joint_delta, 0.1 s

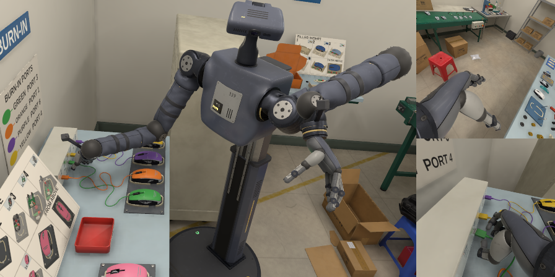R joints 17 12 -6 82 -33 -108 138, 495 -420 29, 33 -33 -88, -71 -70 0, 14, tips 17 27 107, 17 68 108, 7 44 74, -10 40 66, -21 39 60. L joints 36 145 -26 142 83 -65 167, 339 487 465, 74 11 -66, 35 -90 24, 96, tips 15 12 123, 21 -106 124, 4 -106 125, -13 -107 122, -28 -104 102. Torso joints 770. Base. Camera 1020 749 991, -63 -56 -53, -72 68 14

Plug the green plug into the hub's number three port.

R507502503490502503501500t500500500i500500500m500500499r500500500l500500500 L501501500500500500499500 B500500500
